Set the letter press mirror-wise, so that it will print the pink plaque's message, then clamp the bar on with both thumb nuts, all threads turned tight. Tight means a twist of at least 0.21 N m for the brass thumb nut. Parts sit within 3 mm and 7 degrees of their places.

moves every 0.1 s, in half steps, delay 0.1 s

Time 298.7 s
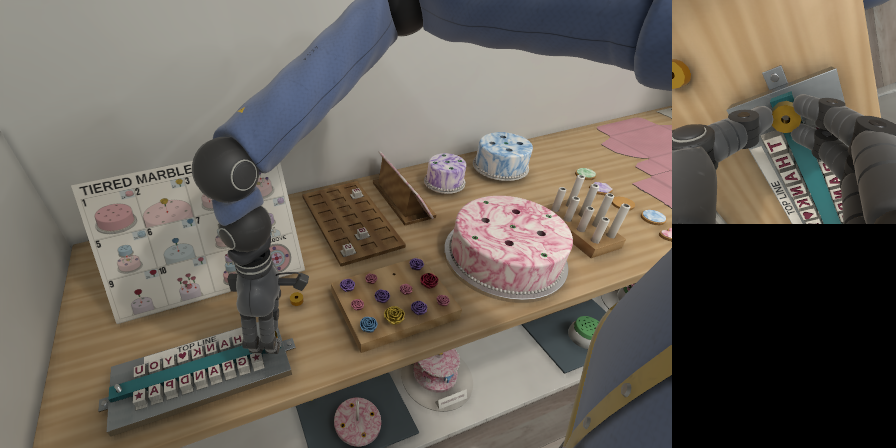C540 R462665370500600500483500401017t500478677i515518678m485518677e528539445

R498496494500600500500
R498496494500600500500e509526503
R499496496500600500500
R498496494500600500500
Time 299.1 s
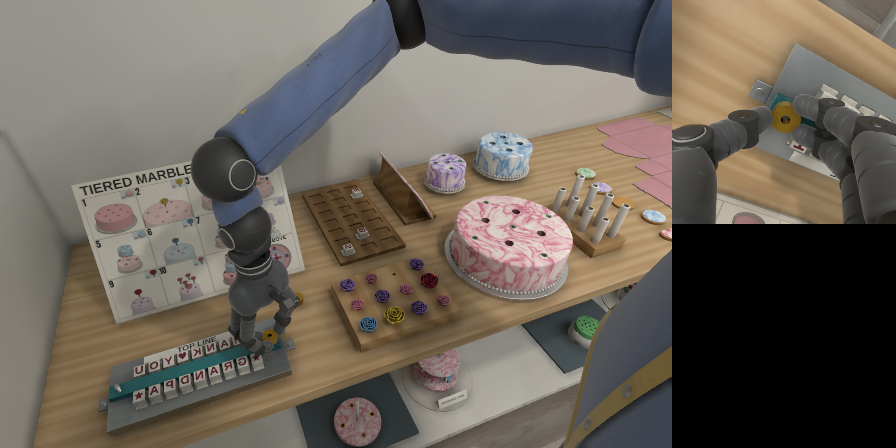C540 R463665370500600500422500438017t500478677i515518678m485518677e529545446

R498496494500600500500e509522503
R498496494501598502500
R496496495501600502500
R497496497500578500500
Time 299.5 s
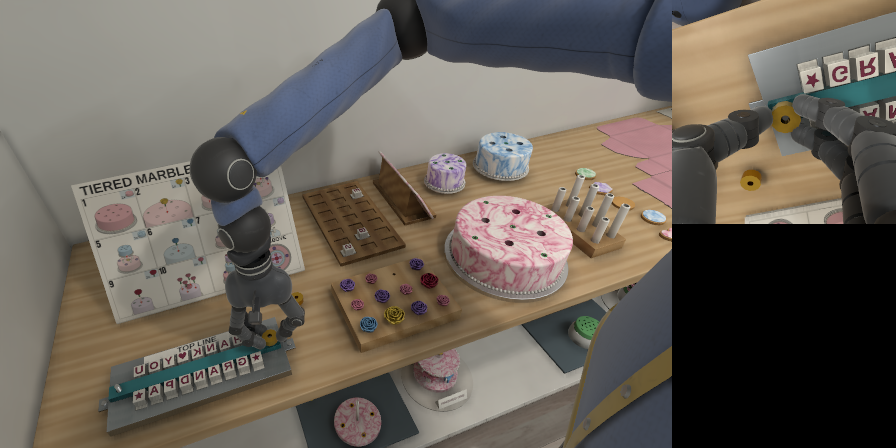C540 R463666370500600500400500506017t500478677i515517678m485518677e531550446

R497496497500540500500
hold
hold
R499494496501496502500t500509496i500495498m500495498e499482503
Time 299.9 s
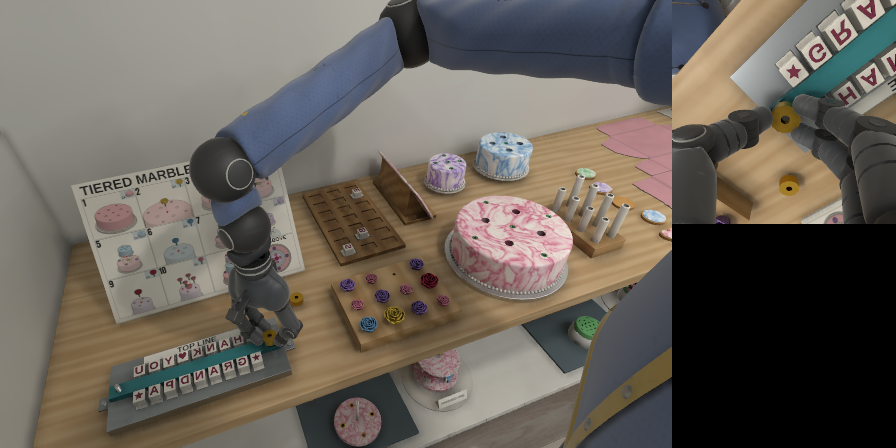C540 R463666369500600500409500541017t500478677i515517678m485518677e532553446

R499494496501494502500t500503499i500498499m500498499e494470502
R497494497500488500500t500499500i500501500m500501500e492468501
R499494496500478500500t500498500i500502500m500502500e494474500
R499496496500448500500t500497500i500503500m500503500e494472500
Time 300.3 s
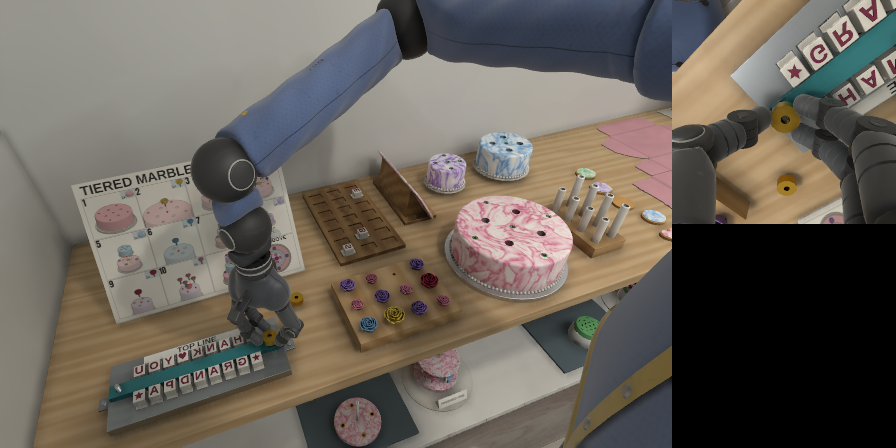C540 R463665370500600500407500537019t500477677i515518678m485519677e530548446

R499498498500418500500t500497500i500504500m500504500
R500496500500404500500t500495500i500507500m500506500
R502496499500402500500e496474501
R501498497500402500500t500499499
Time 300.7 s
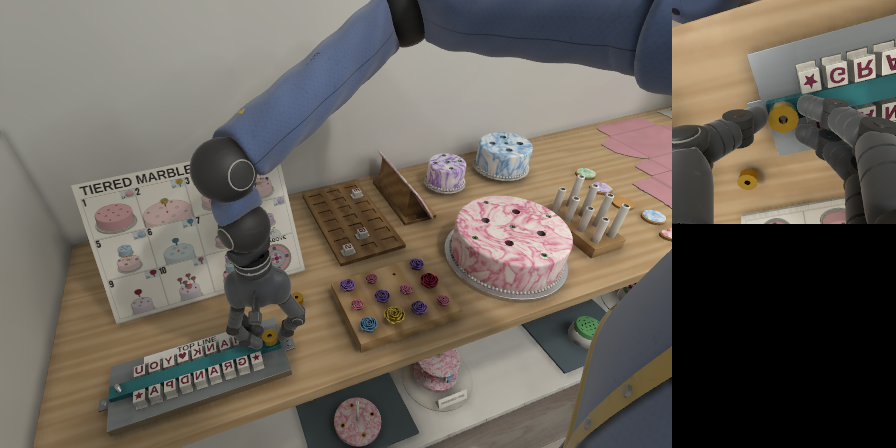C540 R462665370500600500401500487029t500472677i515523678m485523678e529543446

R499498498500402500500
R499498498500402500500t500501500e492476496
R499498498500402500500
R499496498500404500500
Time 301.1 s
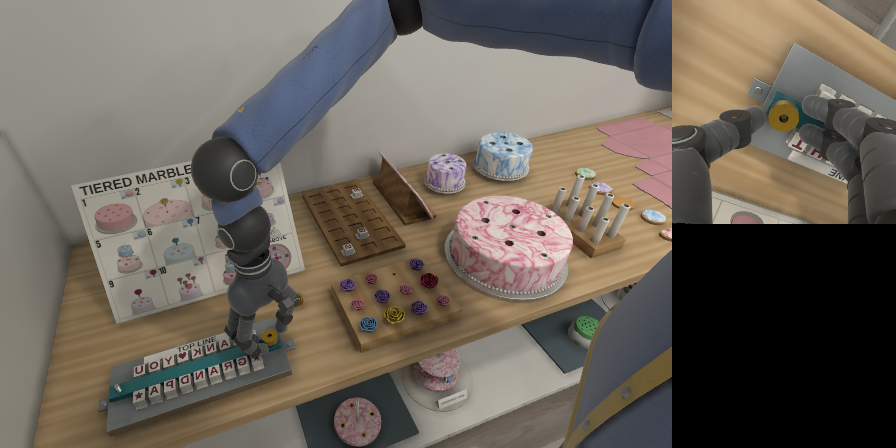C540 R462665370500600500435500424033t500471676i515526678m485527678e527537445

R501498497500406500500
R501496496500408500500
R501496497500406500500
R499496496500406500500
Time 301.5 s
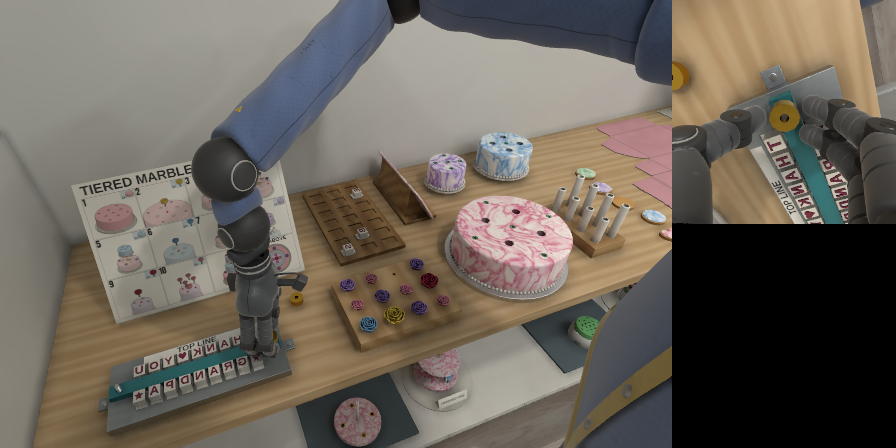C540 R462665370500600500499500400033t500471677i515526678m485527678e525533444

R499498496500404500500
R501498497500400500500
R499496498501398502500e492468494
R501498497501398502500
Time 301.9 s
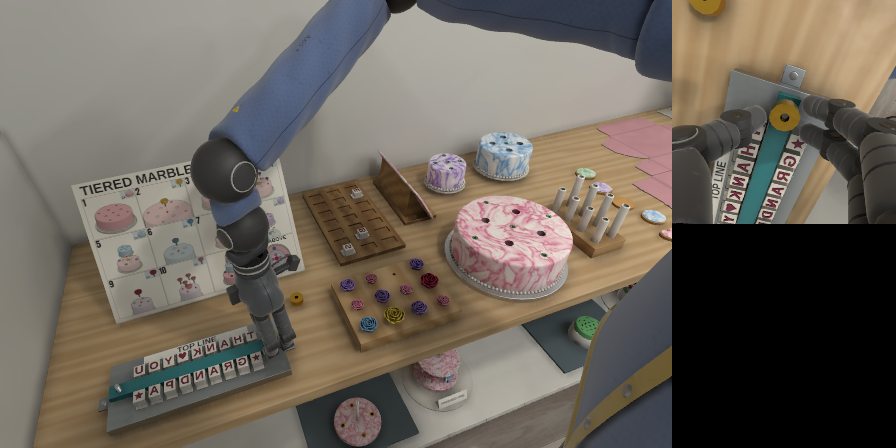C540 R462665370500600500564500423033t500471677i515526678m485527678e523528442

R501498496500398500500
R501498496500398500500e488472489
R501496496500398500500
R501496497500398500500
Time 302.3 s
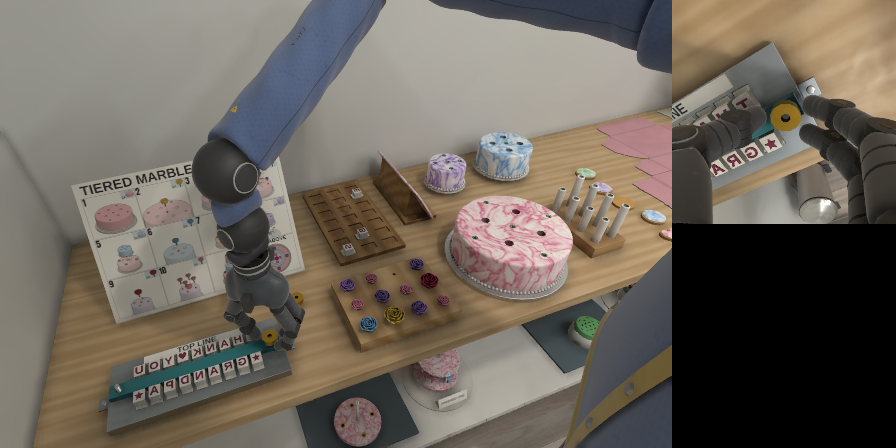C540 R462665369500600500599500488033t500471677i515526678m485527678e520521440

R501498497500398500500e487468485
R501496497500398500500
R501496496500398500500
R501496496500398500500e486466483
